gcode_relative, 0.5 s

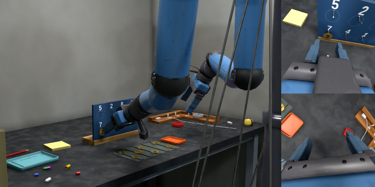R 402 -429 984, 53 5 -85, 61 -71 34, 94. L 551 -104 923, 82 -15 -55, -18 -98 0, 46. Camera -350 1017 1281, 56 -82 -15, -83 -56 0

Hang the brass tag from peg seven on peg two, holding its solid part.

T1 G91 G1 X0.1 Y0.0 Z0.0
T2 G91 G1 X26.5 Y-3.1 Z-19.9 A-0.4 B-0.3 C0.0 S46.1
